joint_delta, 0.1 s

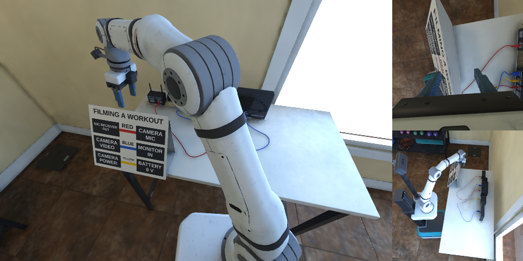R joints -44 31 70 7 76 -35, 491 448 1133, -3 12 -99, 98 -21 -6, 70. Torso joints 491. Base. Camera 2 155 1520, 66 4 -75, 6 -100 0

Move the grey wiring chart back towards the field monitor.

R479514468488575491500 B500500500
